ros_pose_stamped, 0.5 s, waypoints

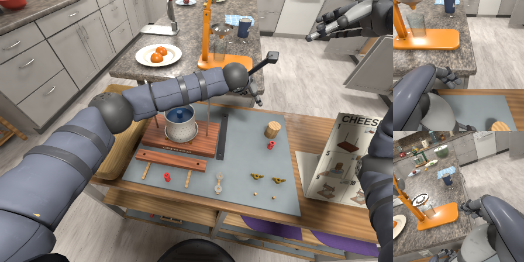R 587 -272 439, 44 69 -58, 84 -53 0, 96, tips 15 -12 123, 21 106 124, 4 106 125, -13 107 122, -28 104 102. L 633 -196 201, 7 -60 -79, -99 -12 1, 76, tips 15 -1 125, 24 -92 125, 7 -92 125, -10 -40 66, -22 -39 60. Base. Head 2 51. Camera 127 3 598, 63 2 -77, 4 -100 0
right_pose: {position: {x: 0.5872, y: -0.2722, z: 0.4393}, orientation: {x: -0.777, y: -0.428, z: -0.404, w: 0.221}}
right_gripper: {position: 0.0960}
right_thumb: {thumb_x: 0.0149, thumb_y: -0.0121, thumb_z: 0.1231}
right_index: {index_x: 0.0211, index_y: 0.1057, index_z: 0.1242}
right_middle: {middle_x: 0.0040, middle_y: 0.1063, middle_z: 0.1253}
right_ring: {ring_x: -0.0125, ring_y: 0.1067, ring_z: 0.1216}
right_little: {little_x: -0.0281, little_y: 0.1044, little_z: 0.1022}
left_pose: {position: {x: 0.6333, y: -0.1959, z: 0.2010}, orientation: {x: 0.710, y: -0.627, z: 0.238, w: 0.214}}
left_gripper: {position: 0.0760}
left_thumb: {thumb_x: 0.0150, thumb_y: -0.0011, thumb_z: 0.1246}
left_index: {index_x: 0.0236, index_y: -0.0922, index_z: 0.1253}
left_middle: {middle_x: 0.0066, middle_y: -0.0921, middle_z: 0.1253}
left_ring: {ring_x: -0.0102, ring_y: -0.0402, ring_z: 0.0660}
left_little: {little_x: -0.0217, little_y: -0.0386, little_z: 0.0598}
base: {forward: 0.0000, left: 0.0000, turn_left: 0.000}
head: {pan: 0.038, tilt: 0.884}

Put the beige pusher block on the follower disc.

right_pose: {position: {x: 0.5868, y: -0.2710, z: 0.4388}, orientation: {x: -0.776, y: -0.428, z: -0.407, w: 0.223}}
right_thumb: {thumb_x: 0.0149, thumb_y: -0.0120, thumb_z: 0.1231}
left_pose: {position: {x: 0.6015, y: -0.2532, z: 0.1210}, orientation: {x: 0.662, y: -0.650, z: 0.266, w: 0.262}}
left_gripper: {position: 0.0758}
left_thumb: {thumb_x: 0.0151, thumb_y: -0.0014, thumb_z: 0.1246}
left_index: {index_x: 0.0235, index_y: -0.0920, index_z: 0.1250}
left_middle: {middle_x: 0.0066, middle_y: -0.0922, middle_z: 0.1253}
left_ring: {ring_x: -0.0102, ring_y: -0.0401, ring_z: 0.0659}
left_little: {little_x: -0.0212, little_y: -0.0391, little_z: 0.0594}
base: {forward: 0.0003, left: 0.0000, turn_left: -0.001}
head: {pan: 0.039, tilt: 0.883}
